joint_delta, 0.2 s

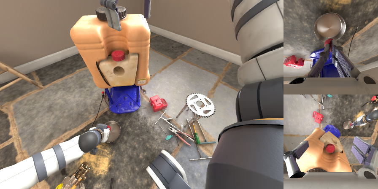R joints 170 50 89 88 -69 -114 42, 502 -285 641, 0 0 -100, 0 100 0, 120. L joints 117 12 59 90 36 46 -126, 502 -21 164, 36 -26 -90, 80 59 15, 5. Torso joints 20. Camera 234 -52 746, 42 -42 -81, -71 -70 0

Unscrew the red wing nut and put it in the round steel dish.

L481450491386633480450499
